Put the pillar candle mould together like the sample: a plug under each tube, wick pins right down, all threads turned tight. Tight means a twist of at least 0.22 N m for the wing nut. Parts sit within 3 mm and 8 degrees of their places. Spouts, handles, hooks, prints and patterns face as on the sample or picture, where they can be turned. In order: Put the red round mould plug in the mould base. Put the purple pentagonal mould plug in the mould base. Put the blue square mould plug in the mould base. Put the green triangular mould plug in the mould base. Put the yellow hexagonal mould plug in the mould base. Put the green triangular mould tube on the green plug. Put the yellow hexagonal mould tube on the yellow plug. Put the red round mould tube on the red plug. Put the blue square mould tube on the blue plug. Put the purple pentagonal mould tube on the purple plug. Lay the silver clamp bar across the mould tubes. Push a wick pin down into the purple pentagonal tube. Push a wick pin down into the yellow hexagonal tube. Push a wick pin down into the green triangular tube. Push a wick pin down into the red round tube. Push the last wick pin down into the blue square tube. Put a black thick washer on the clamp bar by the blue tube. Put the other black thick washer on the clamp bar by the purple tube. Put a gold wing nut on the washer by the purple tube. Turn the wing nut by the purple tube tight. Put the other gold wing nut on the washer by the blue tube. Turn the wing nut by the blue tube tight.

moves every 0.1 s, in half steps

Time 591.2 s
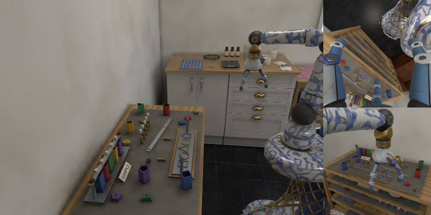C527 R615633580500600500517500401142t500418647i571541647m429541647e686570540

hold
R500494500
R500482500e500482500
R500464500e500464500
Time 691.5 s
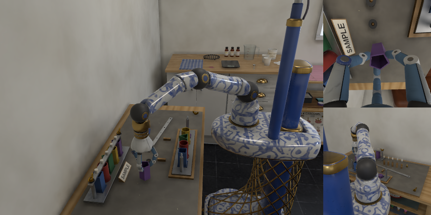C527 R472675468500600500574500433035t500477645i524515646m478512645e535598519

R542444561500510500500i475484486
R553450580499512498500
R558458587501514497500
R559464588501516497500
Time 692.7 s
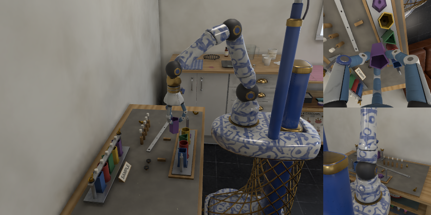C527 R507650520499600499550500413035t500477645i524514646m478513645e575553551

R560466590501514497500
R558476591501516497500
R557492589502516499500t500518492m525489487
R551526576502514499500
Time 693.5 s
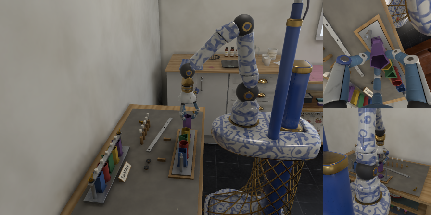C527 R526664548501600499535499406035t500477645i525514646m478513645e589549555

R500552500
R502528499
hold
hold
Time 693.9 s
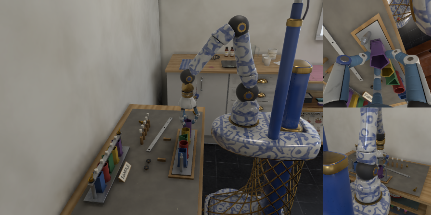C527 R526669548501600500535499406035t500477645i525514646m478513645e584550556

hold
R493508504
R490518506499502498500
R492520505
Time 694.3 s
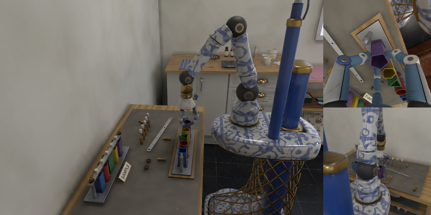C527 R525672548501600499535499406035t500477645i525514646m478513645e581550556

R497516502
R500514500
R500514500
R500516500
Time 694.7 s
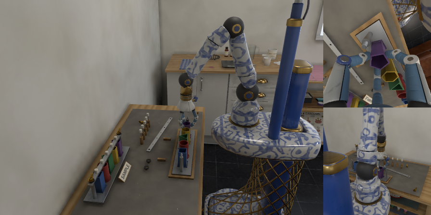C527 R524674549501600499535499406035t500477645i525514646m478513645e578551557

R500516500
R501514502
Rt500518491m523486487
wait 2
R502506499
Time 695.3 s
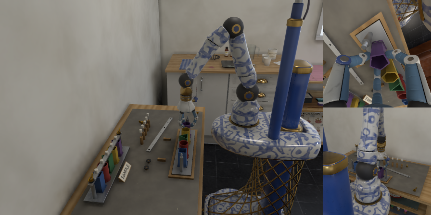C527 R524674549501600499535499406035t500477645i525514645m478513645e578551557

R503500501t500514494i480489491m518489491
R501498502t500505498i493496498m507496498
Rt500500499i501500500m500501500
R500500500t500499500i501500500m500501500
Rt500499500i501501500m499501500
Rt500498500i501501500m499501500
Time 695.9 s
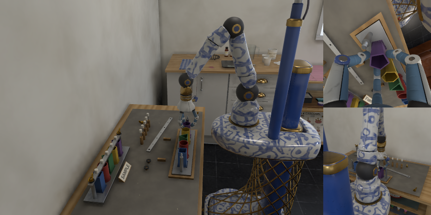C527 R525674549501600499535499406041t500474645i527516646m476514646e578551557

Rt500497500i503501500m498502500
Ri503501500m498502500
Ri501500500
Rt500497500m498501500
Rt500496501m498501501
Rt500496501m498501501
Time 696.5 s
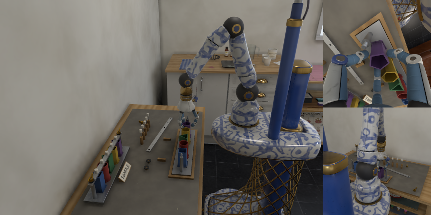C527 R525674549501600499535499406047t500470646i529516646m473516646e578551557

Ri500500501
hold
Rt500499500m499500500
R500498500
R500490500
R500484500
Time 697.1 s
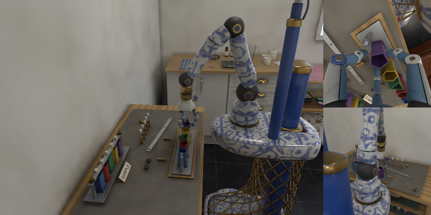C527 R524673549501600499535499406050t500467646i529516647m471516647e579551557

R500486500
hold
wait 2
Rt500497501i502502500m498501500
Rt500486504i512507503m488507503
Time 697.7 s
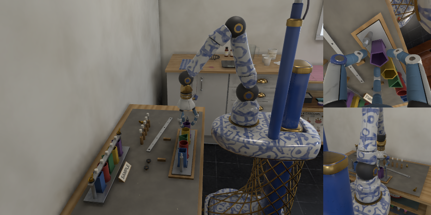C527 R525672549501600499535499406050t500467646i529516647m471517647e580551556

Rt500470504i527516503m473516503
Rt500463501i536521500m466520501
Rt500469497i530518497m470518497
Rt500481496
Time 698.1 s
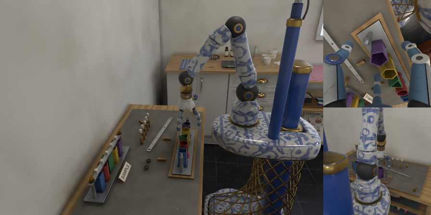C527 R524672549501600499535499406119t500432650i559534650m442534650e580551557

Rt500489497
hold
Ri501500499
R500496500t500506500i498499499m501499499
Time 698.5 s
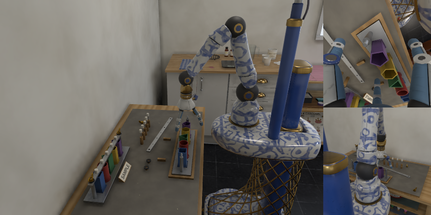C527 R524672549501600499535499406142t500417646i570541647m430541647e580551557

R498480501502504499500t500514500i493496499m506496499
R495466503502510499500i490494500m510494500
R489476505500520500500t500509500i490494500m510494500
R484494508500532500500t500506500i490494500m510494500
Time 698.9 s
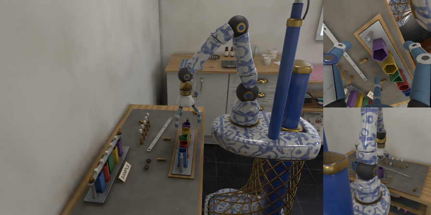C527 R523667549501600500527499404123t500431647i560535647m439535647e583550556

R479502508500538500500t500505500i490494500m510494500
R479502508500538500500t500505500i490494500m510494500
R478502507500538500500t500506500i490494500m510494500
R479504508500540500500t500507500i490494500m510494500
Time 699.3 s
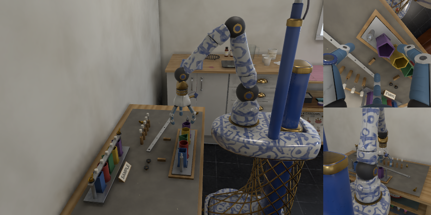C527 R519667551502600499499499400100t500438647i548528647m451528647e579551557

R479504508500540500500t500508500i490494500m510494500
R479502508500538500500t500508500i490494496m510494497
R479502508500538500500t500508500i490494492m510494492
R478502507500538500500t500508500i490494488m511494488
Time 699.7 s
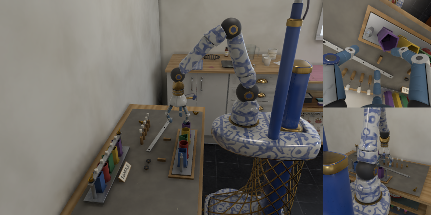C527 R515668552502600499474500403077t500447647i537521645m462522645e575552557

R479502508500538500500t500509498i496498494m504498494
R479502508499538503500t500511493i496498494m504498494
R479502508499538503500t500512489m502499496
R479502508500540500500t500511489i499499499m501499499
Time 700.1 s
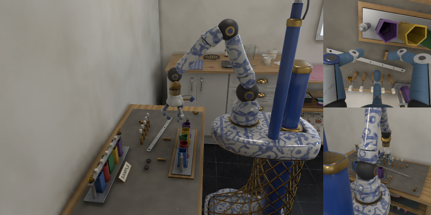C527 R510669554501600499445499416053t500462640i528517634m471517634e572554557

R478504507500540500500t500511496i492495496m508495496
R478504507500538500500t500498502i500500499m501500499
R479502508500538500500t500499499
R478502510500538500500t500499496
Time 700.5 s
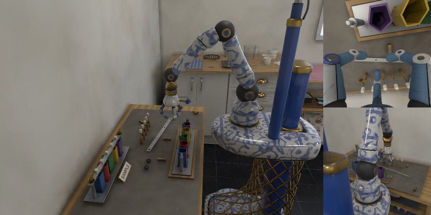C527 R505669556501600499423500436046t500467637i526515632m474515632e568555557

R479502508500538500500
R481502507501538502500m499500500
R479502508501538502500
R479502508500538500500e484508489
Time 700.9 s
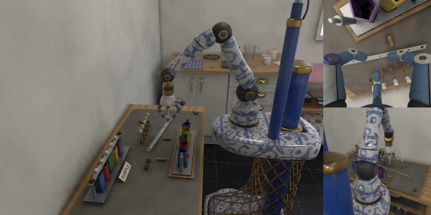C527 R501670558500600499408500460048t500468633i528516632m473516632e565557556

R479504508500538500500
R478502507501538502500
R479502508500540500500
R479502508498540501500
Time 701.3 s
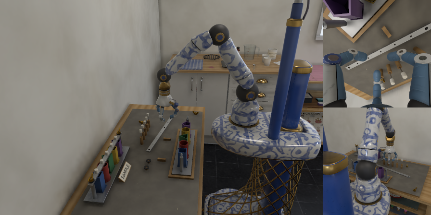C527 R496671559500600499401500488048t500468633i528516632m473516632e561559554

R479504508498538501500
R479504508501538502500
R479506508501538502500
R478514507500538500500
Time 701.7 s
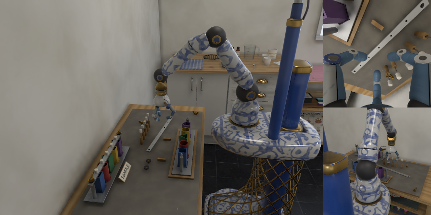C527 R492672561499600499401500517048t500468633i528516632m473516632e558561553

R483542506500532500500
R484568505500526500500
R493568504500516500500
R497552502
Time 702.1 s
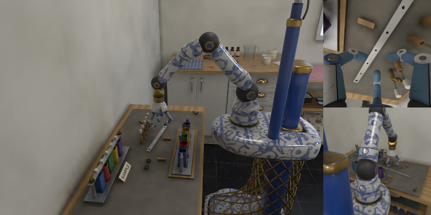C527 R488683562500600499406501535048t500468633i528516632m473516632e549567552

R500528500
hold
hold
hold
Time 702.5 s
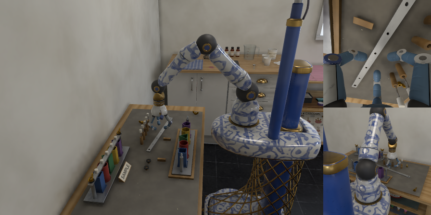C527 R488687562500600499407500536048t500468633i528516632m473516632e547569552

hold
R498520501t500502500i498499500m501499500
R498540501502500499500i495497498m504498498
R498542501t500501500i498499500m501499500
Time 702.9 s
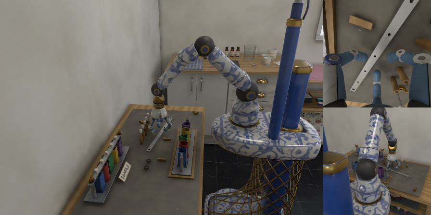C527 R488692562501600500407501536043t500470632i525515632m474515632e545571552

R500534500t500502499i496497498m505497498
R501524502t500507496i491495495m510494495
R500518500t500499500i499500500m501500500
R500508500t500498501i504502502m496503502
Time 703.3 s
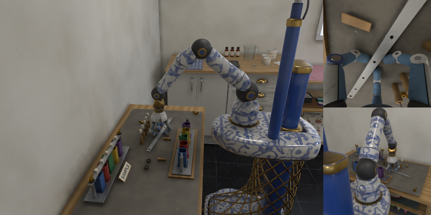C527 R488697562500600500406500535034t500472631i521512630m479512630e542574553

hold
R500500500t500499501i504502502m496502502
hold
Rt500498501i499500500m501499500
Rt500501500i495497498m505497498
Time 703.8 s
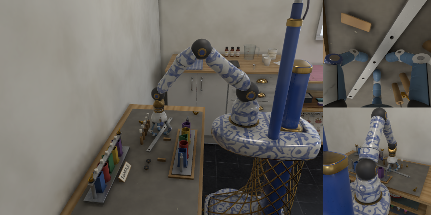C527 R488697562500600500407500535042t500470632i525514632m475514632e542574553

R500500500t500505499i491495496m509495496
Rt500511495i485491492m515491492
Rt500511495i486492493m514492493
Rt500509496i490494495
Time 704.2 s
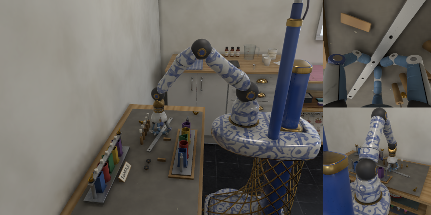C527 R488697562500600500407500535019t500476630i511509627m489509627e542574553

Rt500510497i494494498m506494498
Rt500511496i496493499m504493499
Rt500512495i495492498m505492498
Ri496491496
Rm503491496
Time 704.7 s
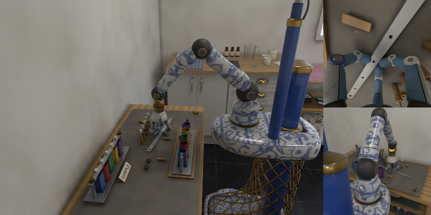C527 R488697562500600500407501536015t500477632i509509628m492509628e542574553

hold
hold
Ri498490496m502490496
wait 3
Rt500512493i499490496m501490496
hold
hold
R500498500m500490496
R502492499
R500484500t500512494i494494495m505494495
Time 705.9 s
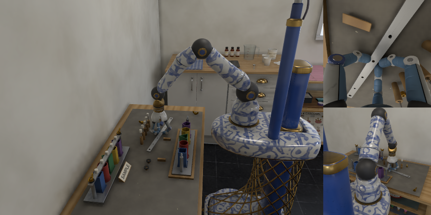C527 R488696562501600500407501536015t500477632i509508628m492508628e543573553

R500480500
R500476500
R502476499
R500484500
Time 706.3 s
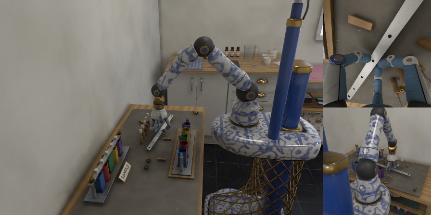C527 R488692562500600500407500536012t500477634i507507627m493507626e545571552

R500492500
hold
R500498500
R500494500
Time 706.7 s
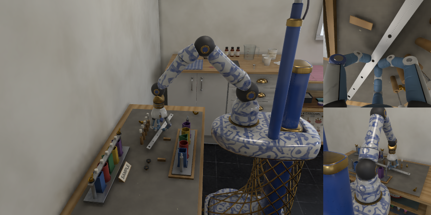C527 R488691562500600500407500536012t500477634i507507627m493507626e545570552

R500474500
R502448496
R511422484499498498500
R523410469498496497500
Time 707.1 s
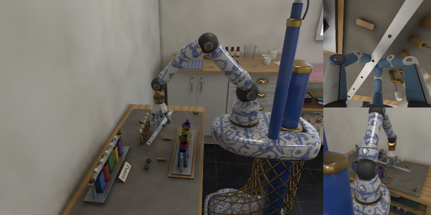C527 R489681561500600499406501535012t500477634i507507627m493507626e551566552

R538420445498494497500
R550440426498490497500
R557460414497488495500
R561474409496488493500
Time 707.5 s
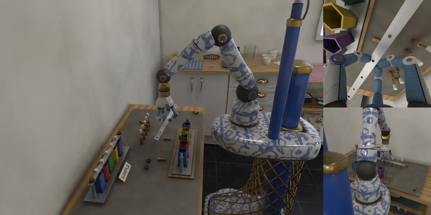C527 R499667547503600498404503529012t500477634i507507627m493507626e564558548

R562480408496488493500
R564482407496486493500
R562482408496486493500
R555484415497488495500
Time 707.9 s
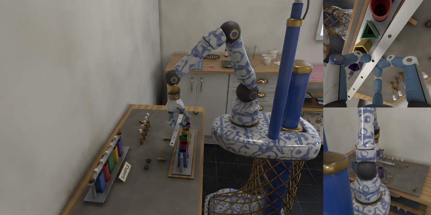C527 R512664527507600496402507519012t500477634i507507627m493507626e573554545

R539500439497492495500
R523518466
R509518485
hold
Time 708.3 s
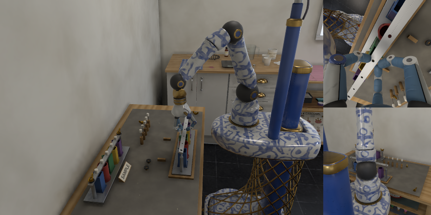C527 R518665518509599495402510516012t500477634i507507627m493507626e574554543

hold
hold
R501504502500498500500
R502508503
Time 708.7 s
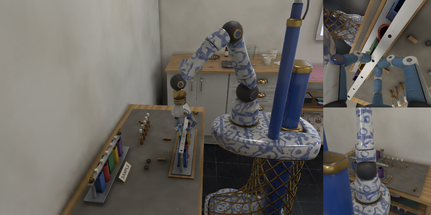C527 R518666518509599495402510516012t500477634i507507627m493507626e574554543

R502506503
R499502503
hold
hold
Rt500512491i497495497m503496498
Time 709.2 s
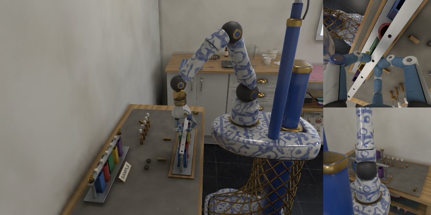C527 R518667519509599495402510515012t500477634i507507627m493507626e573554543

hold
hold
R502498499501502502500
hold
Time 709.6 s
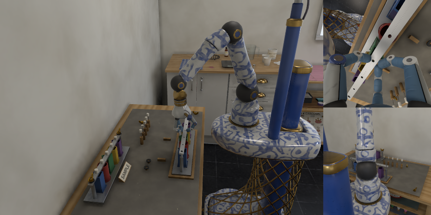C527 R518667519509600496402509515012t500477634i507507627m493507626e573554543

hold
hold
R500504500
R500506500499498498500
R500508500
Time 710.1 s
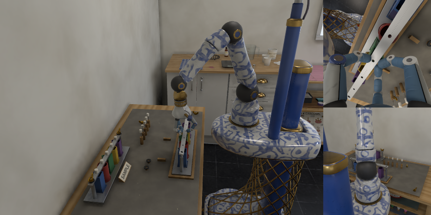C527 R519668518509600496402509515012t500477634i507507627m493507626e573554543

R500508500
R500508500
R500508500
hold
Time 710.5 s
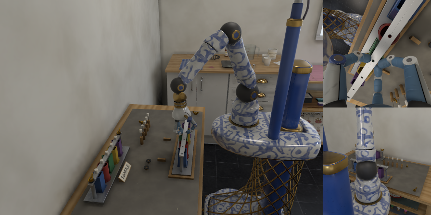C527 R518669518509599495402510515012t500477634i507507627m493507626e572555542

hold
hold
R500502500500500504500
R500506500502500506500
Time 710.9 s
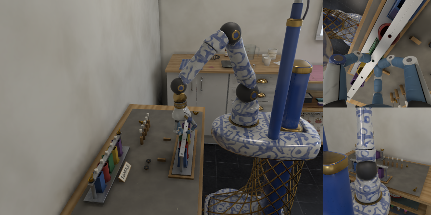C527 R518670518508600495402509515012t500477634i507507627m493507626e572555542

R501506502503500508500
R500508500503500508500
R500508500501500509500
R500508500500500507500t500509494i497496497m502496498
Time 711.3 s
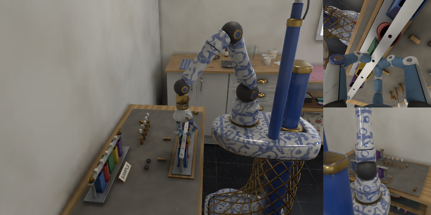C527 R519672518503600497401504515013t500477633i507508627m493508627e573554542

Rt500503498i499498499m501498499
R500504500t500499500i501500500m499500500
Rt500498500
Rt500498501i502501500m498501500
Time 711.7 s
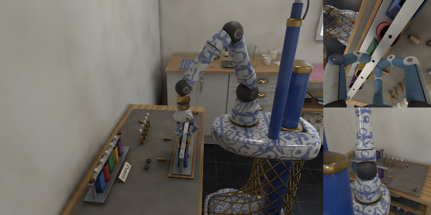C527 R518672518501600497401501515014t500477632i507508628m493508627e574554542

Rt500497501i503501500m497501500
Rt500495500i508504501m492503501
Rt500497499i510504503m490504503
Rt500501500i509503504m491503505
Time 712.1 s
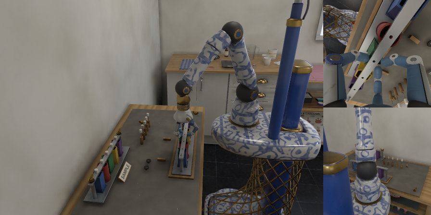C527 R518673518501600497401501515024t500472633i512511628m488510627e574554542

Ri507501503m494502504
Rt500502500i504500502m496501502
Rm497500501
hold
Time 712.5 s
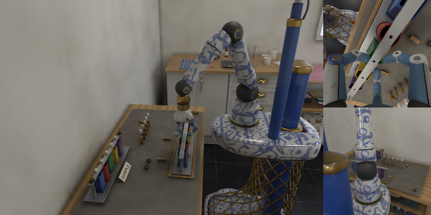C527 R518673518501600497401501515033t500474633i521512632m479512632e574554542

Rt500501500i501500501
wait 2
Rt500498502i502501502m498501503
Rt500486510i513507510m488507511
Rt500471515i531518516m470518516
Rt500455512i540524512m460523512
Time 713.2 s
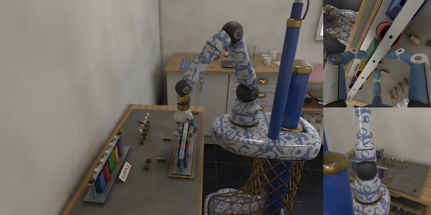C527 R518673518501600497401501515050t500467640i529516639m471516640e574554542

Rt500462504i536521503m464521503
Rt500473499i522513498m478513498
hold
Rt500494498
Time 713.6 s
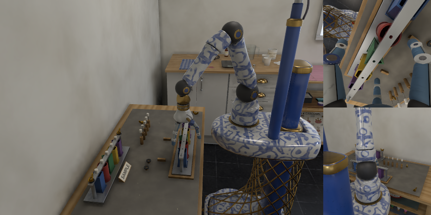C527 R518673518501600497401501515142t500421648i569540647m431540647e574554542

Rt500497499
R500496500t500505500i498498500m502499500
R499478503t500514500i493496500m507496500
R494458509t500512500i490494500m510494500
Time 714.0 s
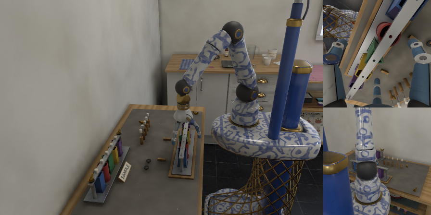C527 R518671519501600497401501515139t500425647i568539647m432539647e575554542

R477458534500504500500t500509499i490495499m509495499
R455468560502508499500t500505499i491495499m509495499
R443484574502510499500t500505500i490494500m509495500
R440496581503510501500t500505500i489494500m510494500
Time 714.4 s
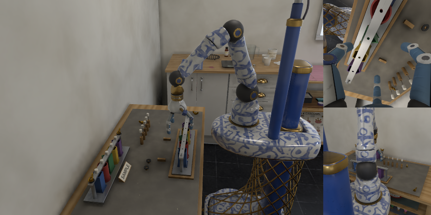C527 R510664529501600497402502520113t500435646i555532646m445532647e574553546

R438500585503510501500t500506500i489494500m510494500
R438500585503510501500t500507500i490494500m510494500
R438502585503512501500t500508500i490494500m510494500
R438502585503512501500t500508500i490494500m510494500
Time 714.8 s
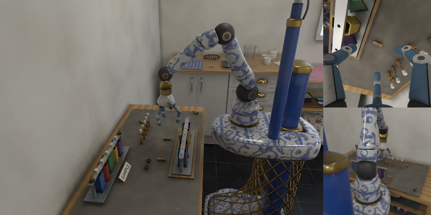C527 R497664547501600498404501527088t500443647i543525646m457525647e565557549

R437500583501510502500t500508500i490494500m510494500
R438500582501510502500t500508500i490494500m510494500e450528515
R440500584503510501500t500509500i490494500m511494500
R438500582503510501500t500512500i490494500m511494500
